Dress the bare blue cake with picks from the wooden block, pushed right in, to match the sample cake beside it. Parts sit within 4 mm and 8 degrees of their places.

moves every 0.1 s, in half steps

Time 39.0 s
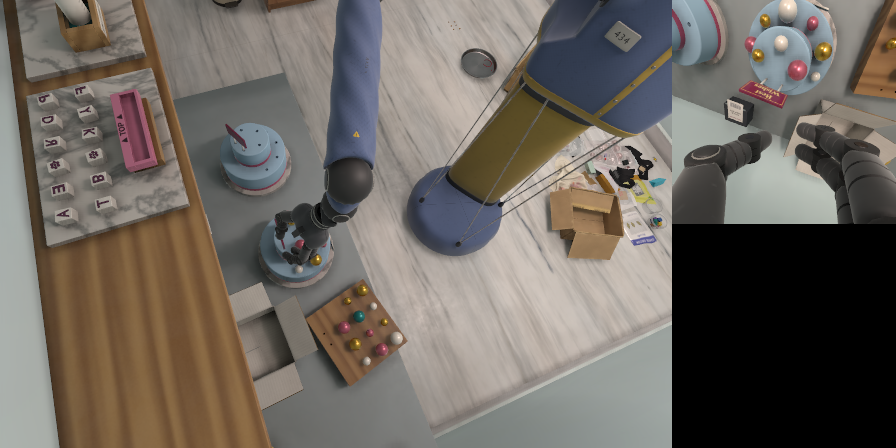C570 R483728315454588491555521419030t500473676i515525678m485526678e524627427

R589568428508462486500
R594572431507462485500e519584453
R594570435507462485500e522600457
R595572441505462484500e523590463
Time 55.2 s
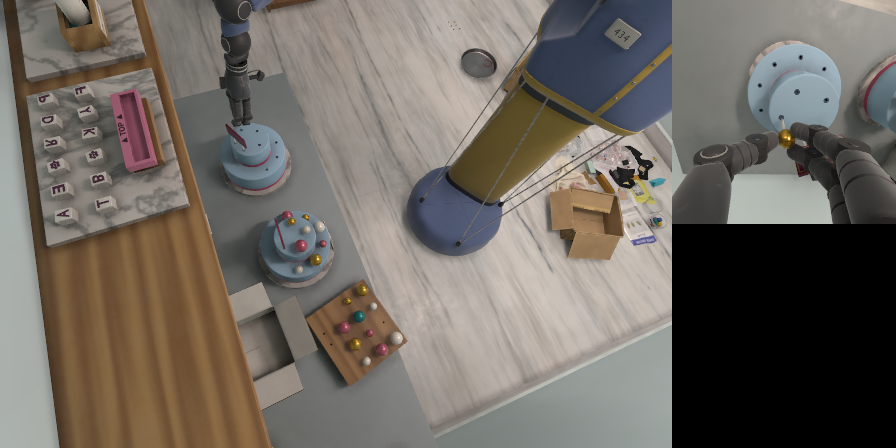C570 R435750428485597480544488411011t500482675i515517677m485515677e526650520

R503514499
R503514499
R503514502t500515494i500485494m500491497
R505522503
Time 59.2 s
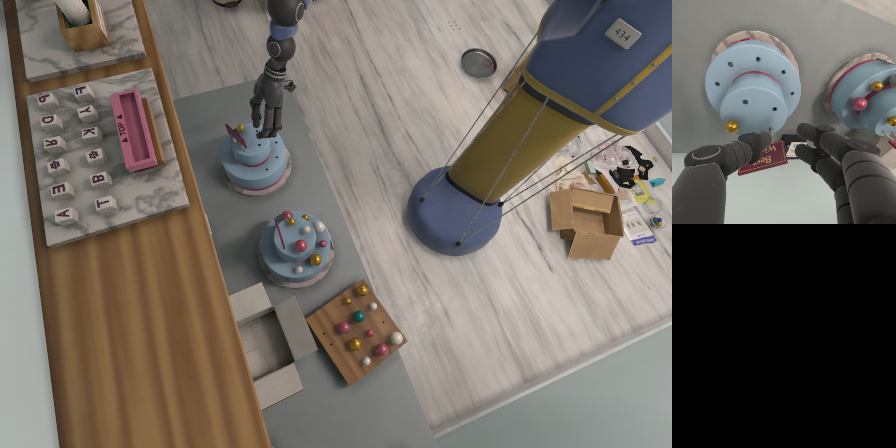C570 R456745415471588463553482417030t500473676i515525678m485526678e534639539

R573472411479490522500
R574478414482490522500
R576484411482490522500
R576492411483492520500
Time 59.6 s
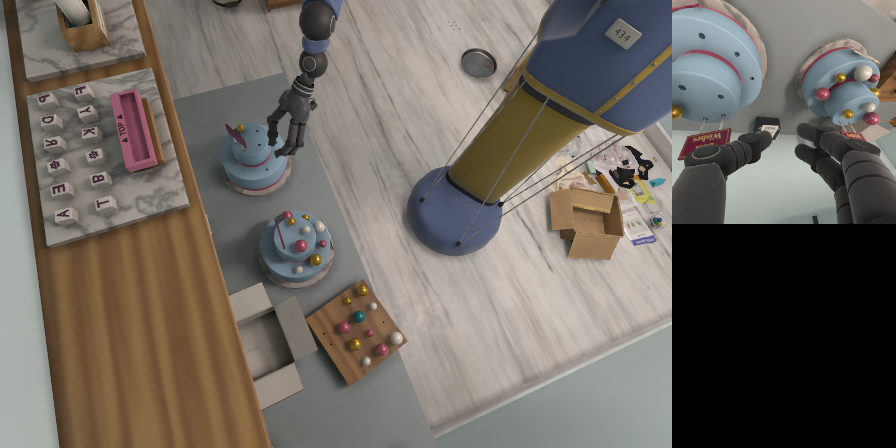C570 R471740396461577449561481423030t500473676i515525678m485526678e534640540

R576500411486494519500
R578510412487496520500e486544466
R576522415488496519500
R576530415490498517500
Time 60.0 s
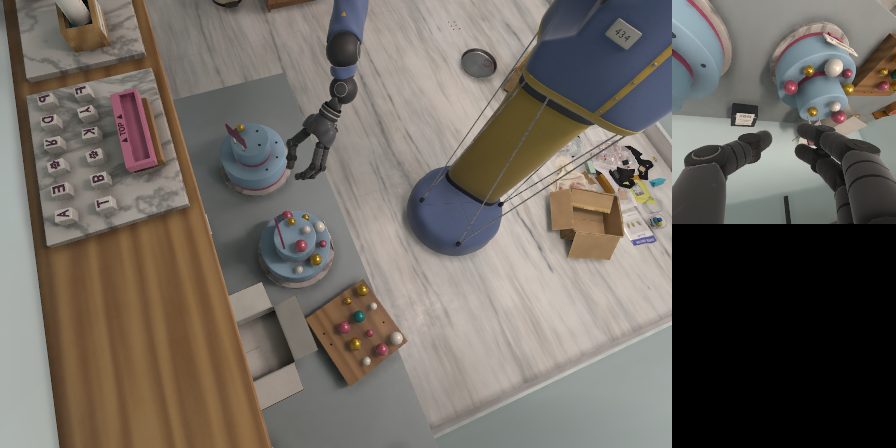C570 R488742375452565440567483428030t500473676i515525678m485526678e532649533

R576544422493500515500
R572550425495502511500
R570556424496502510500
R565556420498504508500
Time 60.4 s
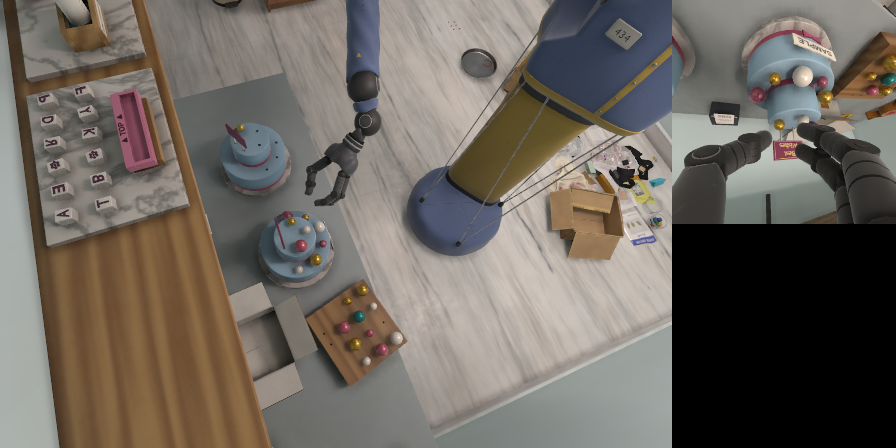C570 R503752359447558439568486428030t500473676i515525678m485526678e530667520

R560552417500506504500e498588415
R557544411501508503500
R553538406503510499500
R551536402505512496500
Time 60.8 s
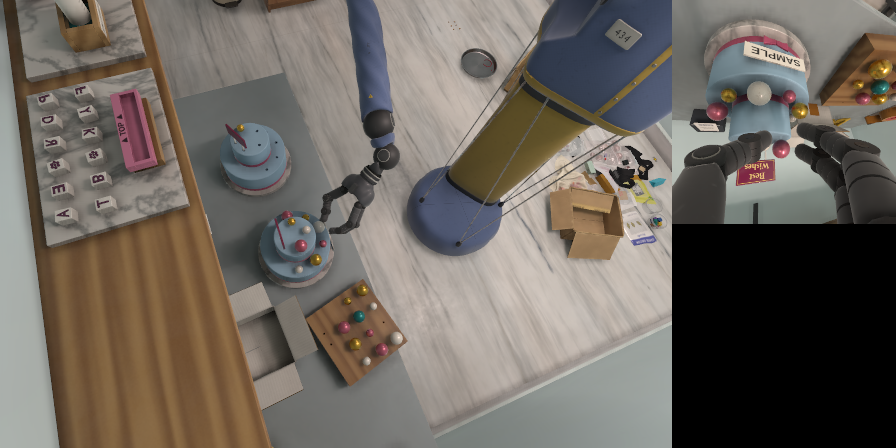C570 R513762343443558441565488425030t500473676i515525678m485526678e530686501

R544530398504514493500
R538524396506514490500e522576380
R537520398506514487500e527568376
R533516401507516485500e540576377
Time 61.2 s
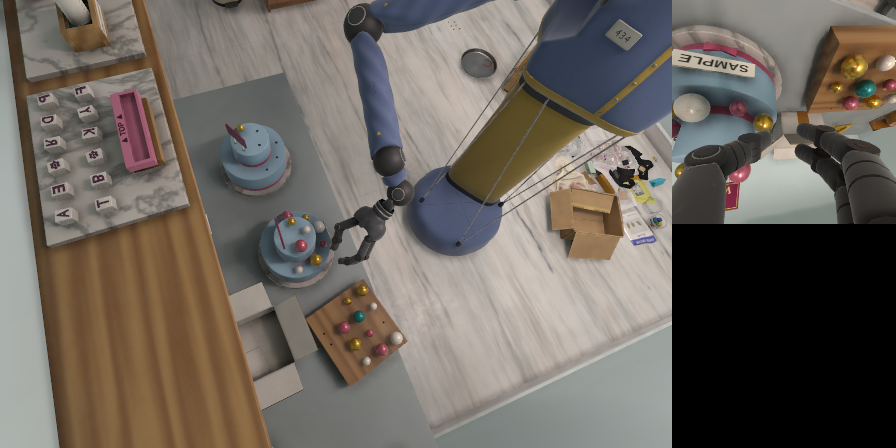C570 R522769321442563449557487419030t500473676i515526678m485526678e535702476

R530514401508516484500e548572368
R531512399509518482500e549554352
R531508399509518482500e547532343
R531508407509518482500e553524349
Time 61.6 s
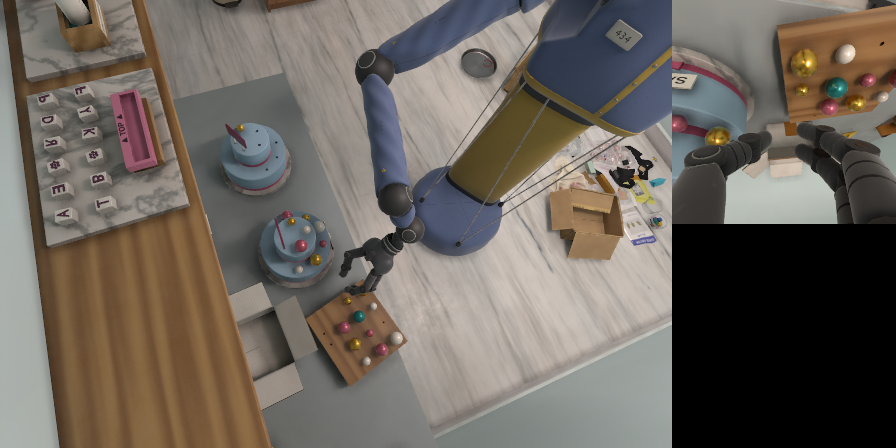C570 R529773298445574461543485411030t500473676i515525678m485526678e546713446

R531504411509518482500e566528358
R532504414510516480500e578530362
R535504413509516477500e580518362
R536502412509518477500
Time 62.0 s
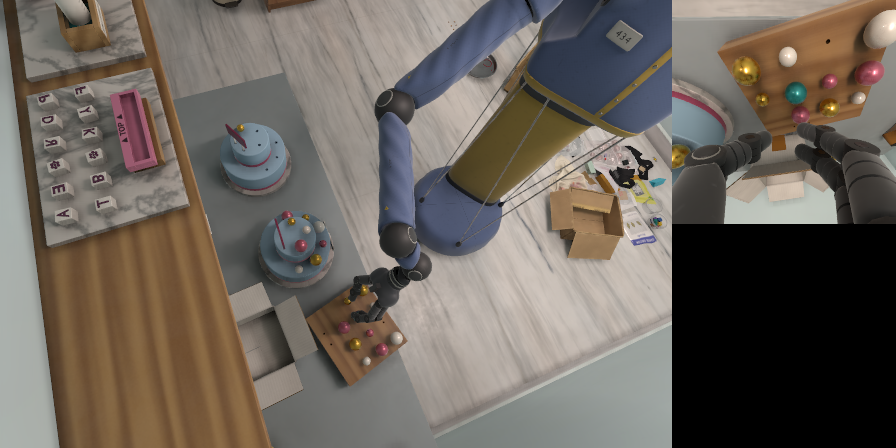C570 R535775282452582471532485406030t500473676i515526678m485526678e561719417

R539500406509518477500
R538502399510518476500
R538504396510520476500e572434352
R534506399508520475500e570422362
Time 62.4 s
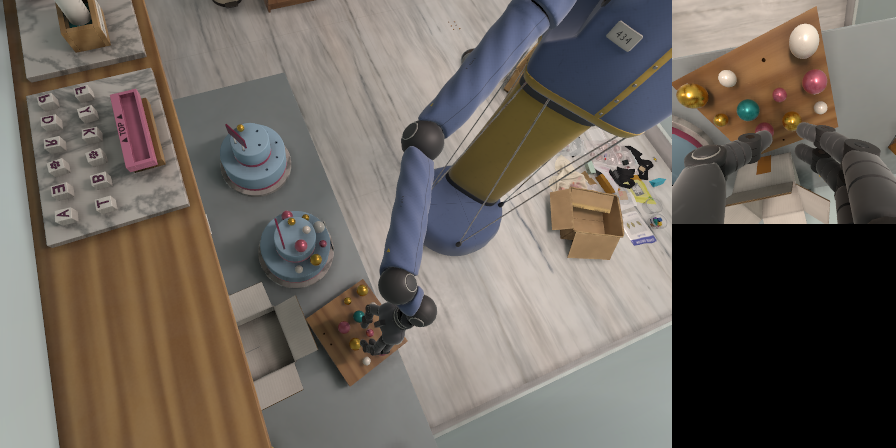C570 R544778259467593485514489402030t500473676i515526678m485526678e579711386

R527512411506516478500e559412381
R514516431505512484500e545418408
R500520453501506494500e529444441
R494518475498502499500
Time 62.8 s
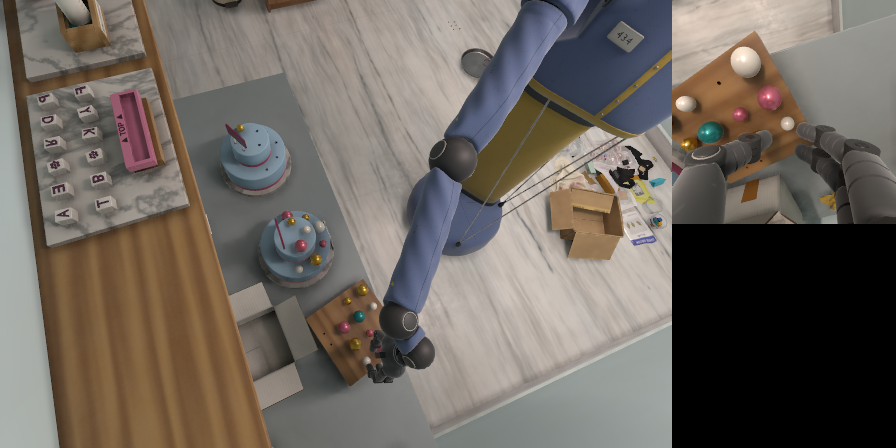C570 R549782243478597493504493400030t500473676i515526678m485526678e590696366

R491506492
hold
hold
hold
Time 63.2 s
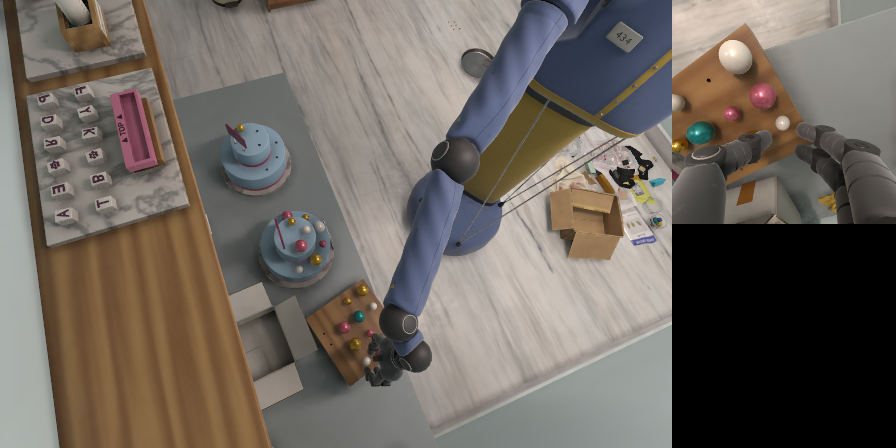C570 R548784242478597492504492400030t500473676i515526678m485526678e590695366

hold
hold
R504494505
hold
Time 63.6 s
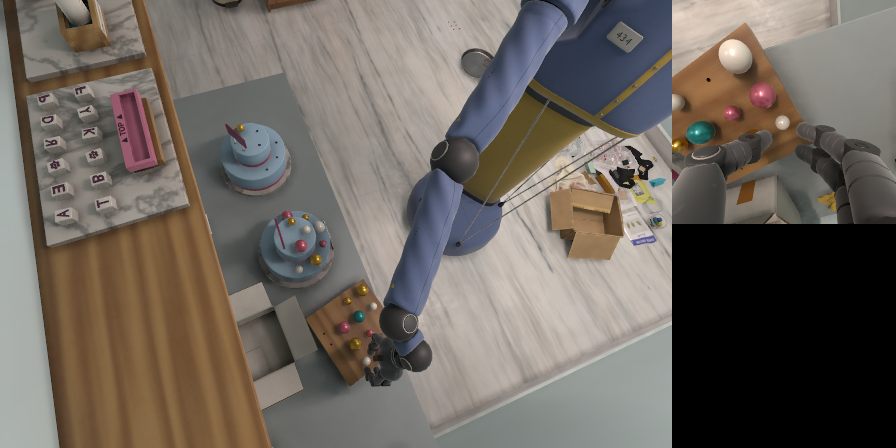C570 R547783242477597491504492400030t500473676i515526678m485526678e590695366

R504496505
hold
hold
R502516504
R501534506
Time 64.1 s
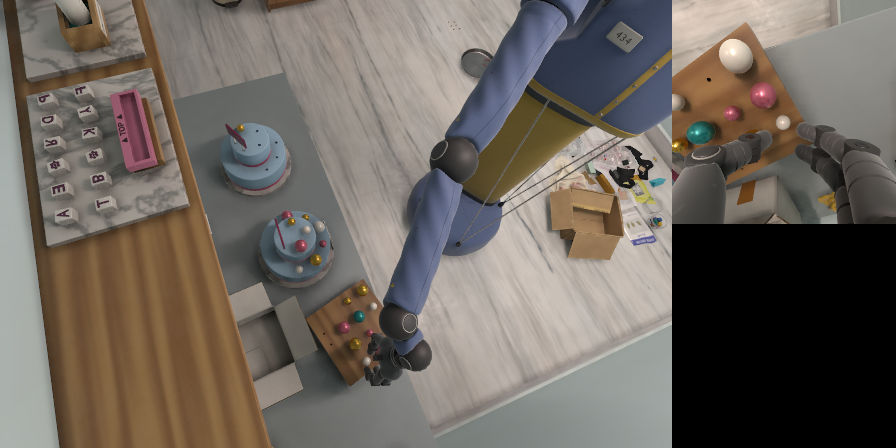C570 R547784242478597491504492400030t500473676i515526678m485526678e590696366

R500542504
R499538502
R500532500
R501524503
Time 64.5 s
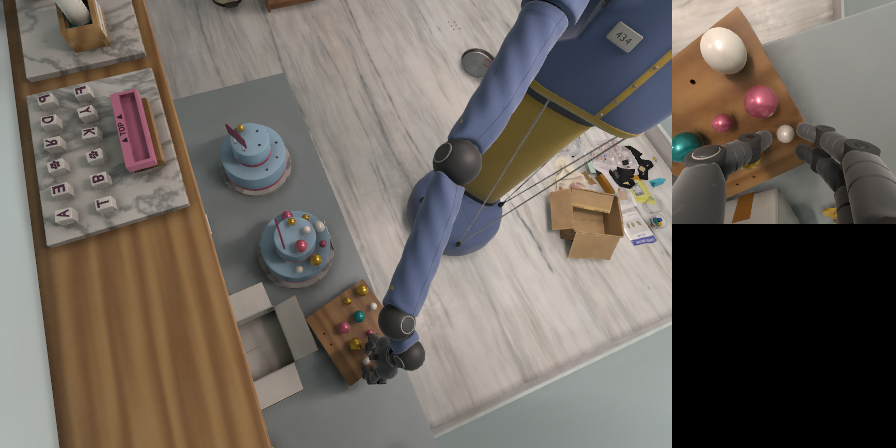C570 R547793242478597492504492400030t500473676i515526678m485526678e592695364

R501514503
R502508504
hold
hold
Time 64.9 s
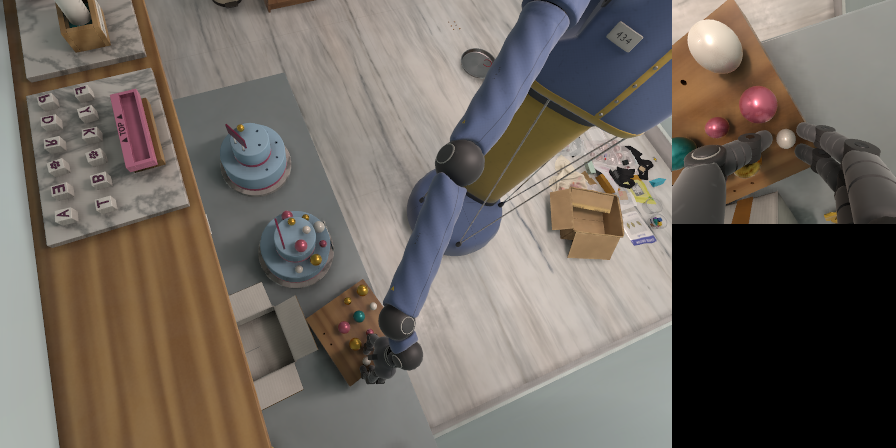C570 R546797242478597492504492400029t500473676i515526678m485526678e593695364

hold
Rt500504500i500496500m500495500
hold
Rt500504500m500495500
Rt500504500i500496500m500495500
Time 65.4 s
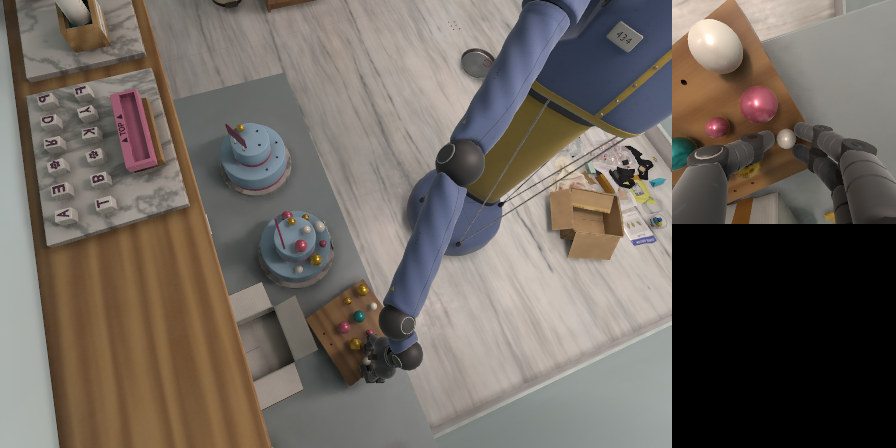C570 R546797242477597492504492400022t500477676i515522678m485521678e593695364

Rt500504500m500496500
Rt500504501i500496501
Rt500502499i500499500m500498499
Rt500509496i500494497m500492497
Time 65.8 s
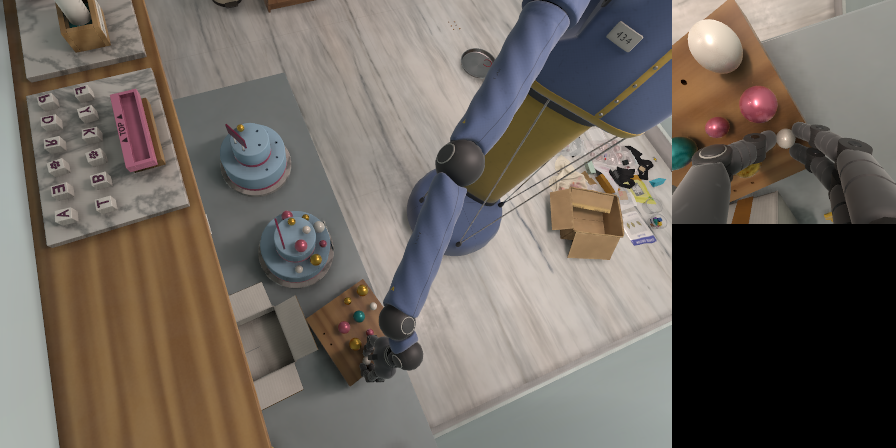C570 R546796242477597492504492400017t500479677i515520678m485518678e593695364

Rt500516493i500489495m500487495
Rt500517493i500487495m500486495
Ri500487495
Rt500516493i500486495m500487495
